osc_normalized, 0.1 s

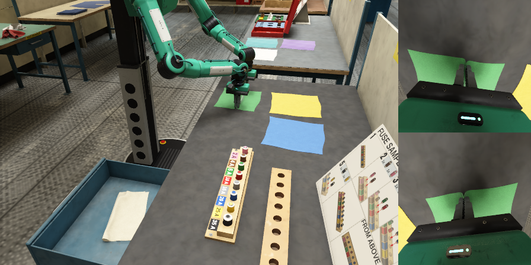R 501 -120 814, 0 1 -100, -100 8 0, 2. L 517 80 814, 0 0 -100, 100 -10 0, 6. Base. Camera 678 -1538 1555, -22 81 -54, 97 25 -3

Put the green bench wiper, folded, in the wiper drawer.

[0.001, 0.000, 0.024, 0.000, 0.000, 0.000, 0.98, 0.001, 0.000, 0.025, 0.000, 0.000, 0.000, 0.87, 0.000, 0.000, 0.000]
